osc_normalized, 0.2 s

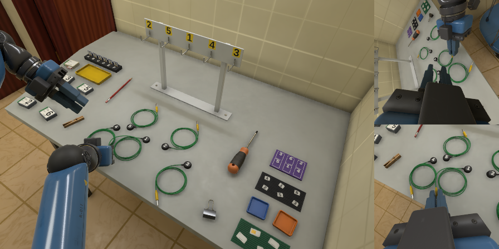R 430 215 847, 49 43 -75, 68 -73 2, 7. L 445 297 978, 32 -67 -67, -62 38 -68, 20. Camera 269 -224 1424, 52 42 -74, 65 -76 2

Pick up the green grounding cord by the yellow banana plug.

[0.023, -0.005, 0.147, -0.050, -0.172, 0.092, 0.99, 0.005, -0.008, -0.002, 0.000, 0.000, 0.000, 0.58]
